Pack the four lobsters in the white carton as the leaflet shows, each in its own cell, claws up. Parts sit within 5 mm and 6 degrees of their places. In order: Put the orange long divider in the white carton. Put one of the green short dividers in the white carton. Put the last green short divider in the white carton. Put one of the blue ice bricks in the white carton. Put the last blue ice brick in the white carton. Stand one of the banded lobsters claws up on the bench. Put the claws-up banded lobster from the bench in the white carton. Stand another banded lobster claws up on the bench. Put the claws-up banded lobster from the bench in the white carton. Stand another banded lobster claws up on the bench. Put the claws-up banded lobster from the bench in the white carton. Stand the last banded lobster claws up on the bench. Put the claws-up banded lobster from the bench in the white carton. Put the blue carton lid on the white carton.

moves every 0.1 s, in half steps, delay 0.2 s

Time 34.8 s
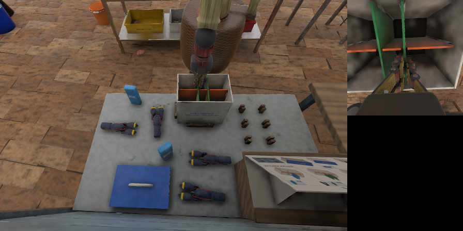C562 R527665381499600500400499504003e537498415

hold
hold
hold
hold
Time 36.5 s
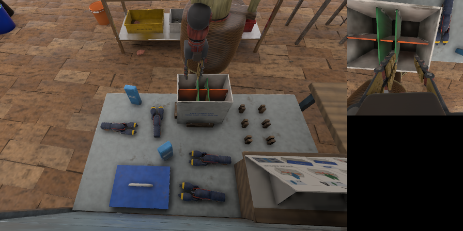C562 R513646383500600499402500482046e533487430

R365502515500444503500
R367504519500444503500
R367510519500444503500
R365516518500444503500
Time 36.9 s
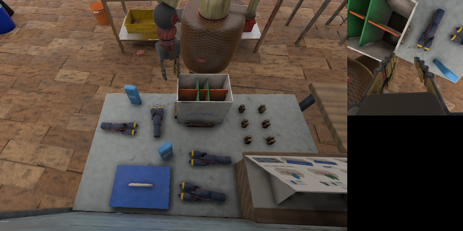C562 R485647385501600500416500446046e519490430

R367524516500444503500
R368530515499444502500
R371534514499442502500
R379536513500446503500
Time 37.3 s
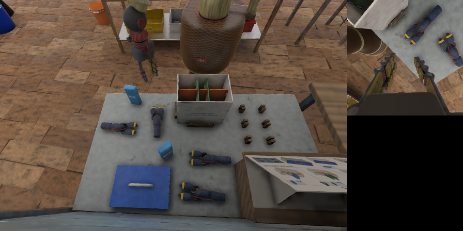C562 R459651387501600500442500418046e503497429

R395538513500452503500
R417532511499462504500
R444524509499472504500
R469512506500484503500
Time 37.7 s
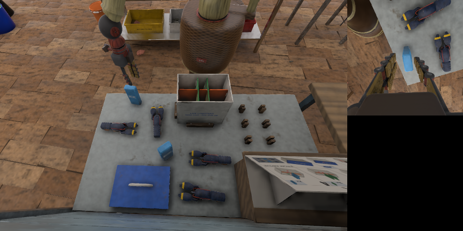C562 R437659389501600500472500404046e489507428

R489504504
hold
R502498501499500502500
hold
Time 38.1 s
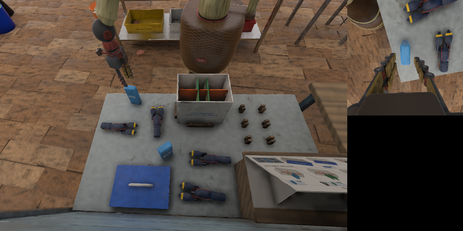C562 R432661390501600500479500402046e486510428

hold
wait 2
R506496499
R508496499
hold
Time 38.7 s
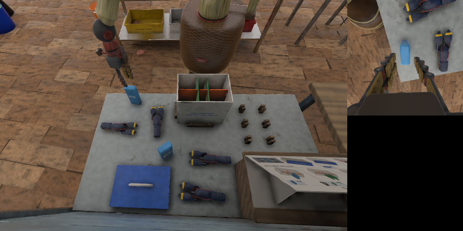C562 R432661390500600500479500402046e486510428

hold
hold
R499514502500502500503
R496534502502502501503
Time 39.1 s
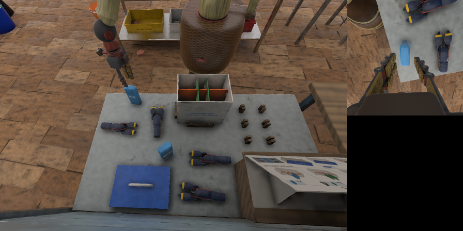C562 R433661390500600500479500402046e486510428

R497552503502502501503
R497554503502500501503
R500544503
R503528503499500502500
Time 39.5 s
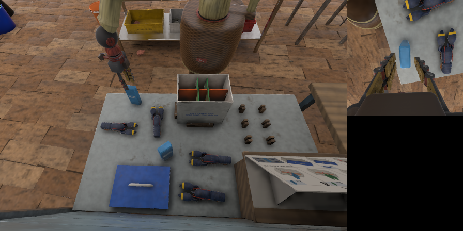C562 R432668390500600500478500402049e484514426

R503510500
hold
hold
R502496501
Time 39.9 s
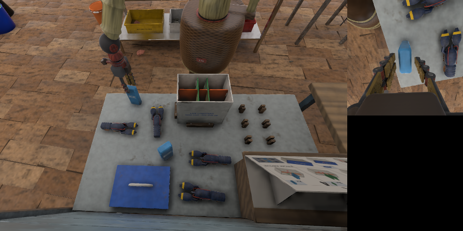C562 R432674390500600500478500402049e481519424

hold
hold
hold
R503496503500500500475
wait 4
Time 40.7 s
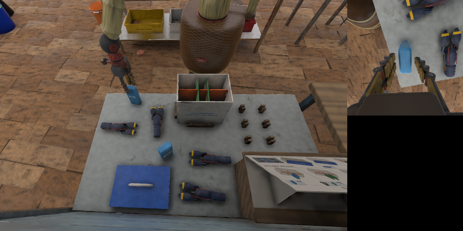C562 R432674390500600500478500402049e481519424

hold
hold
hold
hold
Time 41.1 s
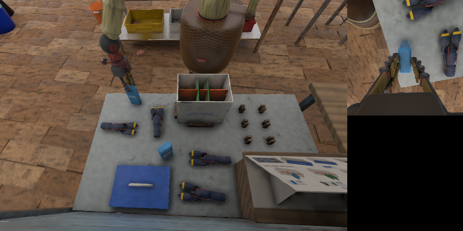C562 R432674390500600500478500402032e481519424

hold
R503486500500500500490
R503468500
R504440498499502502500
R508414499499504502500
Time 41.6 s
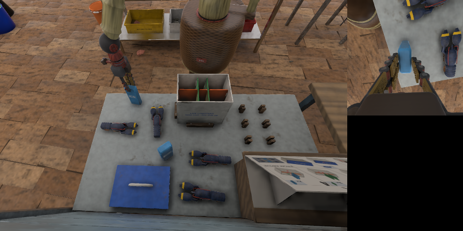C562 R432672390500600501478501402032e482518424

R525398494500512500500
R546396488501520498500
R566402481501528498500
R576404479500534500500
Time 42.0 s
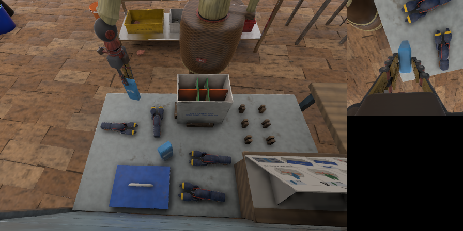C562 R435657389499600500472500404031e488509428

R583404477500538500500
R583404477500538500500
R583404477500538497500
R583406477500538497500
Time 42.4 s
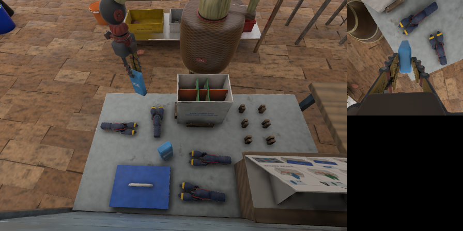C562 R450639385499600500451500413031e503495431

R586410476501540498500
R590414474501540498500
R598422471501540498500
R605432471498542499500
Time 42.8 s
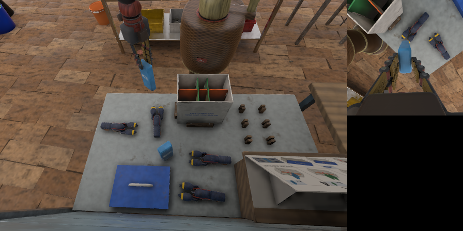C562 R469619379499600501427500432031e522481439

R609444469498542499500
R613454468498542499500
R616468467501542498500
R619480467501542498500
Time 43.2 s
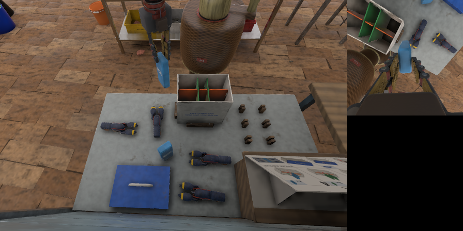C562 R487609374499600500412499452031e532477444

R619492467500542497500
R620500465500540497500
R613506470500536497500
R602508472498532499500
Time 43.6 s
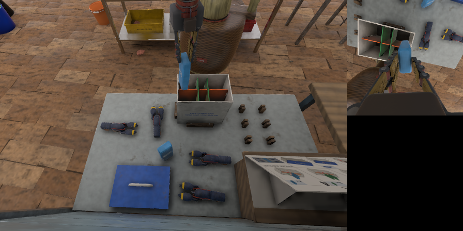C562 R514606366499600501401499483031e542475445

R582506478498528499500
R558504485500520497500
R532500492500512497500
R511498499
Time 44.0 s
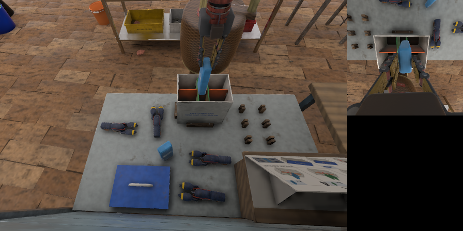C562 R532608361499600500400499502031e546475443

hold
R499496504
hold
hold
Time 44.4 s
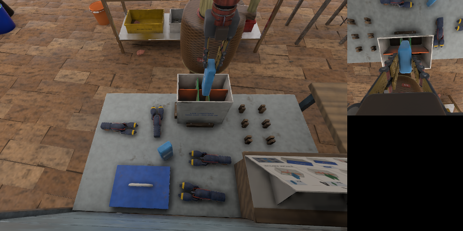C562 R533608361500600500400500504031e546475443

hold
R497496503
R495496503
hold
hold
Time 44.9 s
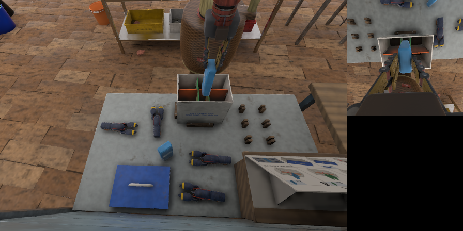C562 R533608361500600500400500504031e546475443

hold
R499508504
R496520505
R496536505
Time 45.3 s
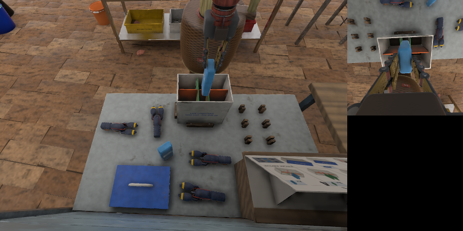C562 R533609361500600500400500504031e546475442

R497542503497498500500
R499558504
R499572504
R499590504
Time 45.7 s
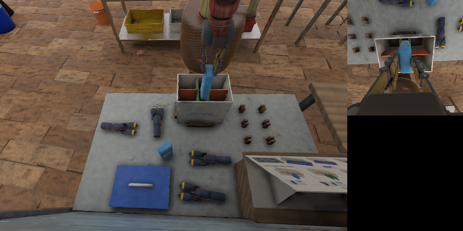C562 R533617361500600500400500503031e546477439

R500600503
R499606504
R499602504
R498586506
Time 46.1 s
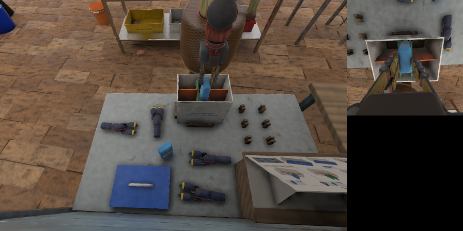C562 R533637361500600500400500503031e544484427

R499564504
R499542504
R499528504
R499510502
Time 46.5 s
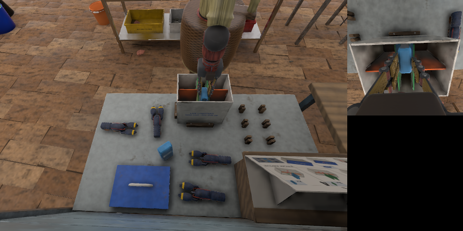C562 R533655361500600500400500503031e541495414

hold
hold
R499498502500500500512
hold
hold
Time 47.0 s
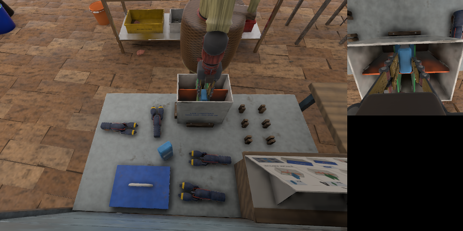C562 R533657361500600499400500503031e541497412

hold
hold
hold
hold
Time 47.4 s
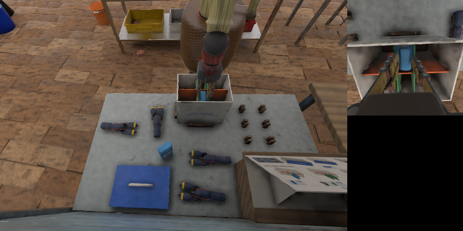C562 R533657361500600500400500503036e541497412

R499496504
hold
hold
hold
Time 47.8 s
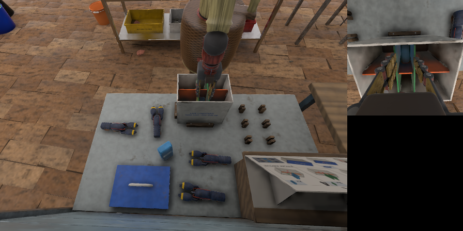C562 R533657361500600499400500503044e541497412

hold
hold
hold
hold
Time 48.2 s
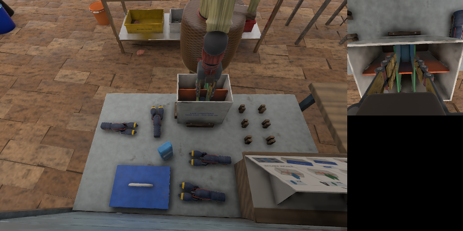C562 R533657361500600499400500503044e541497412

hold
hold
hold
R499476502500500500504
R494456498500502500500
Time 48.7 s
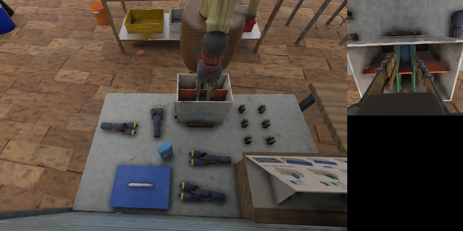C562 R533657361500600499400500503044e541497412

R476444473500514500500
R453450447500526500500
R431470417500536500500
R419496402500542500500
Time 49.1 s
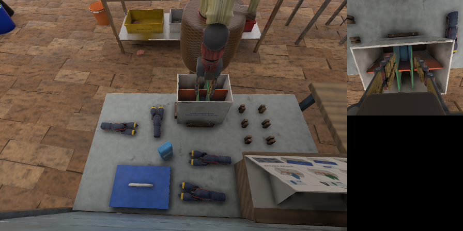C562 R529648356500600499401500512048e540493415

R415514398500546500500
R416520400500546500500
R417522403499546502500
R418526404499546502500
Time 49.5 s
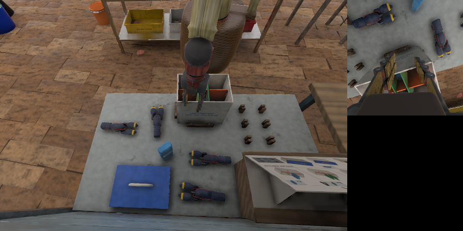C562 R512649335501600500409500541048e531502403

R417530403499546502500
R418532404499546502500
R423532410497542500500
R433528421496538502500
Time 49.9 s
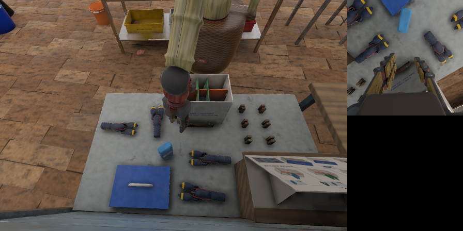C562 R498654318501600501424500565048e524513393

R451520443496528502500
R470512463497518503500
R487502484
R495498496
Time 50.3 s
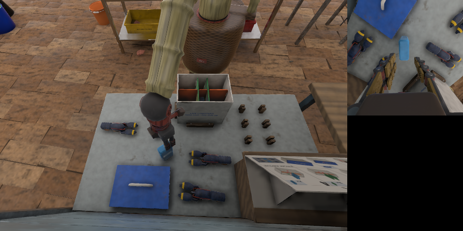C562 R485661302500600501442500582048e516530382

hold
hold
hold
R499516502
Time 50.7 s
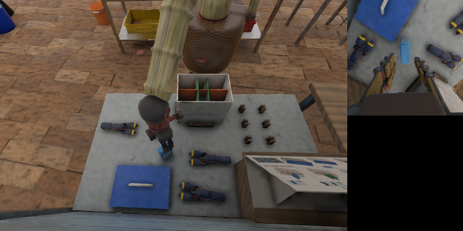C562 R485661301500600500443500582048e516531382

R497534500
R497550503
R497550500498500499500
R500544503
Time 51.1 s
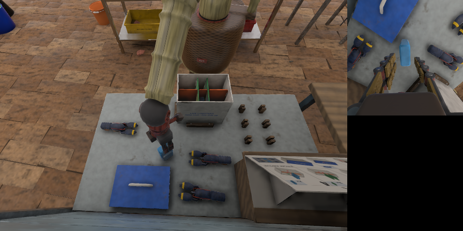C562 R484667301500600500443500582048e515535380

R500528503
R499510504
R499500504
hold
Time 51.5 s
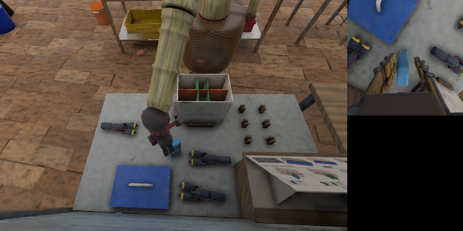C562 R484674301500600500443500582048e515540379

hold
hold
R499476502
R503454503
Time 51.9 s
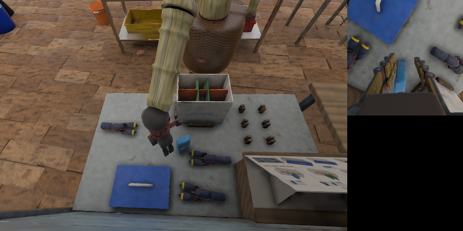C562 R484674301500600500443500582048e515540379

R521428509499504502500
R545424523500510500500
R573444533500514500500
R590474538502518501500
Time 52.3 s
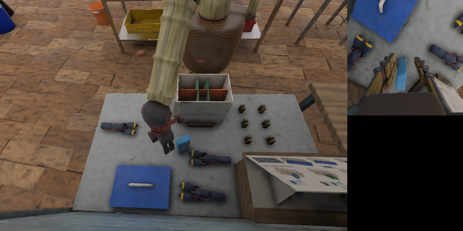C562 R488663302500600499445501584048e518530383

R579498533503516500500
R553500520501512498500
R524500512
hold
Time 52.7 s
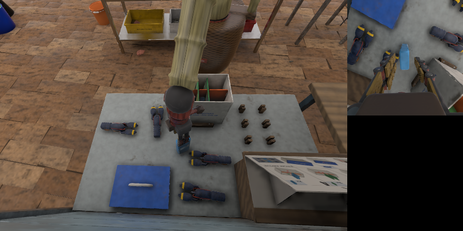C562 R503660308499600499454500589048e526522385

R499496504500500500500
hold
R500496503
R502506504
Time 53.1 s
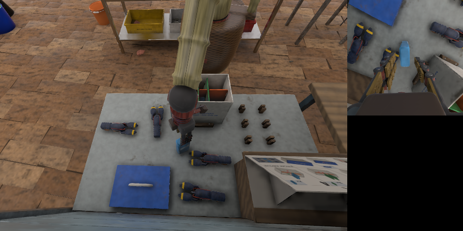C562 R504660309499600499455500589048e527522386

R506524505
R509542508
R508552506
R505550504
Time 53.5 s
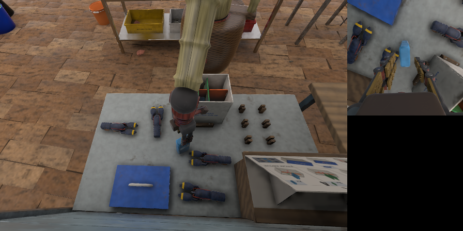C562 R506665309499600500455500589048e527524384

R502538504
R500520503
hold
hold
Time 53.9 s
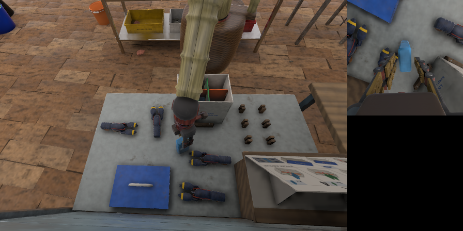C562 R506674309499600500455500589048e526530382

hold
hold
R499498502501498498476
hold
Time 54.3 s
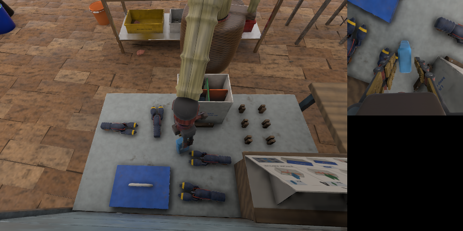C562 R506674310499600499455500589048e526530382

R499496502500500500500
hold
hold
hold
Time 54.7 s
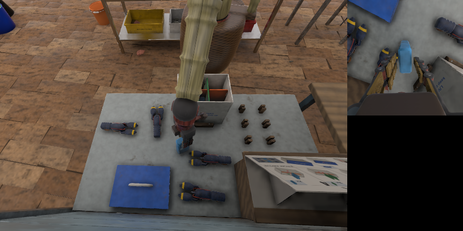C562 R506674309499600500455500589037e526530381

hold
hold
R499494504
R497476503
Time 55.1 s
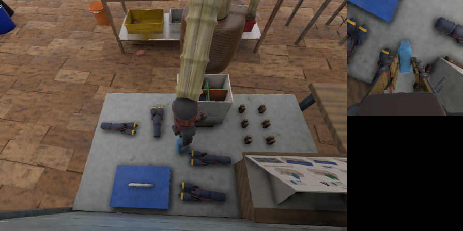C562 R506674309499600500455500589032e526530381

R497452503
R500416503498496499500
R504394511500492500500
R507378523500484500500
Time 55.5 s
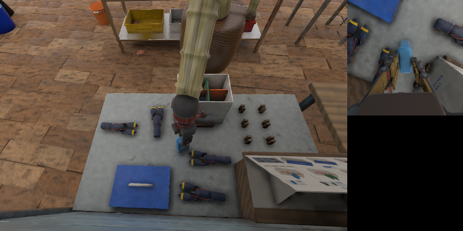C562 R506667310500600500454500589032e527525384

R512374536500476500500
R515374542501470498500
R517372547501466498500
R517374549501464498500
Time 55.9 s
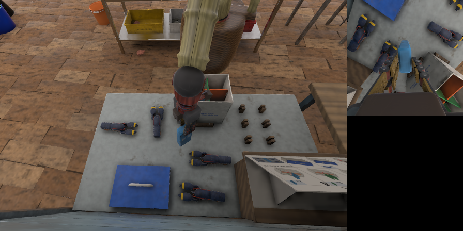C562 R509643316500600499441500581032e530507396

R519374553500462500500
R522380562500462500500
R526386570501460498500
R532402585503458500500
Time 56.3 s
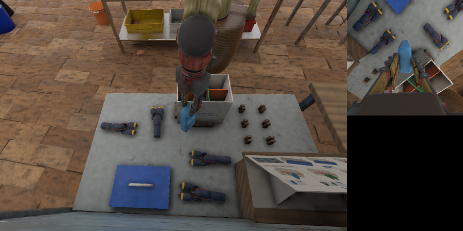C562 R513619326500600499423500563032e535491412

R536420598503458500500
R541452612501460498500
R545480623501462498500
R547502627503462500500
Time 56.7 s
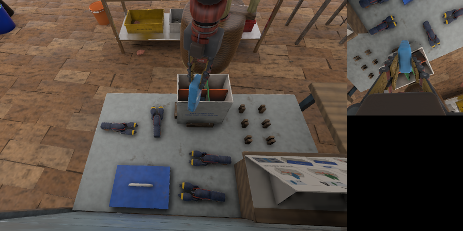C562 R520604345500600499408500539032e541479432

R545510623503464500500
R543514616503466500500
R537516604501470498500
R529512579501476498500
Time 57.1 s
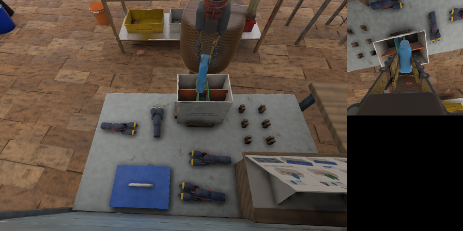C562 R528605366500600499402500518032e546474447

R519508553501484498500
R507502526
R501498508
hold
